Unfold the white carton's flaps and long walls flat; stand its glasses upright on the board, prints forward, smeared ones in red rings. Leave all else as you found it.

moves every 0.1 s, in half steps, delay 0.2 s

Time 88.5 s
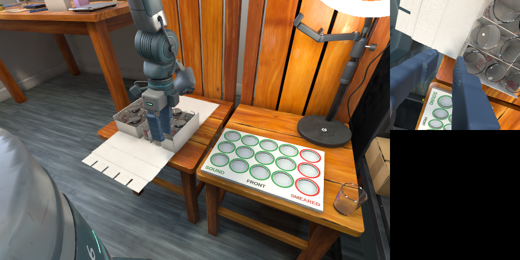C538 R466600374494600500538502593024e461445345

R504496517
R500498504
R500498500
hold
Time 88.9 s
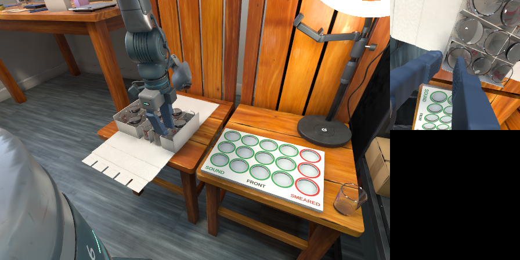C538 R467599380504600508542491590022e457444346

R501500498
R500518500501502498500
R498538499
R496544499
R499536497
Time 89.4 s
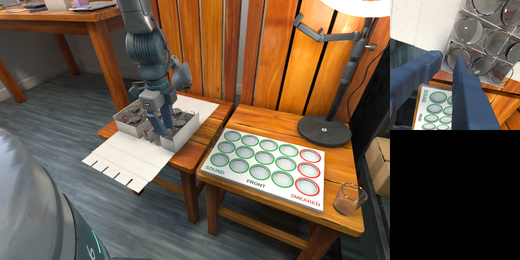C538 R467601380504600508543491590022e457446347

R500520496
R497508492
R498498495
hold
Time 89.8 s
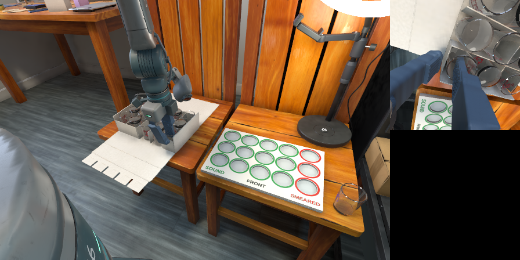C538 R467609380504600508543491590022e457453350

hold
R499498497502500501485
hold
R499498497500500500500
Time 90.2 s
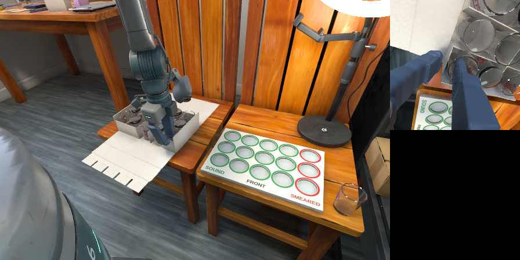C538 R467609379504600508543491590022e457453350

hold
hold
hold
R499458497500500500497
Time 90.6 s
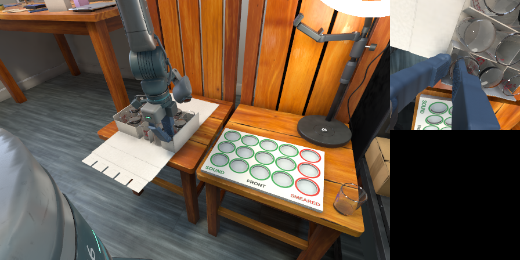C538 R467610379504600509543490590009e457453350

R501420498
R503394497501496498500
R513394494498486499500
R539418487493460497500
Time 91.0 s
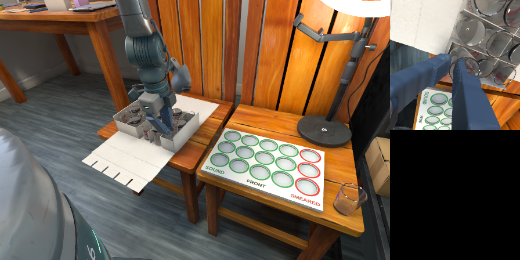C538 R467599379504600509543490590008e457446347

R565454480489432496500
R581484479488416498500
R585494479487412500500
R586500477489412500500
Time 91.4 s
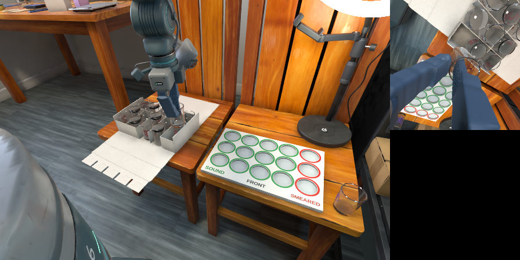C538 R477585376504600505508495600008e460433339

R584500476489412500500
R584500476491410501500
R583500478492410503500
R584500476493410506500
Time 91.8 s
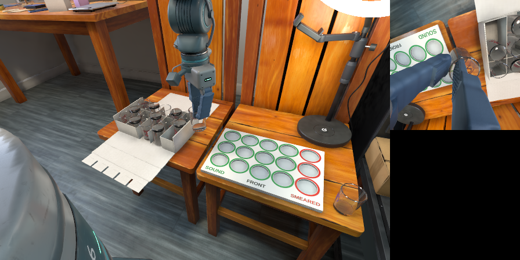C538 R495585372502600498447503585008e472436335

R583500478493410506500
R583498478495410507500
R583500478497408507500
R584500476497408507500
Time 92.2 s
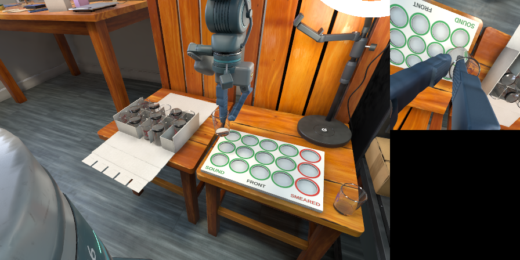C538 R513586367500600494406502534008e483440331

R583500478499408508500
R585500479498408510500
R585498479501408509500
R583500478501408509500
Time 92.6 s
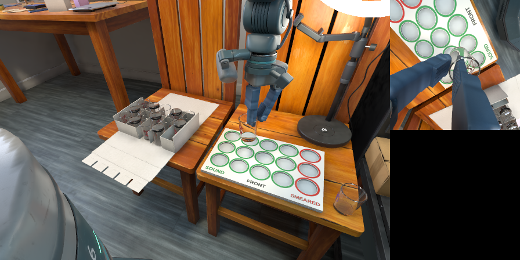C538 R531587363498600492405496468008e493445327

R581504479501408509500
R571526482502420507500
R557548485502436505500
R531562490501462503500
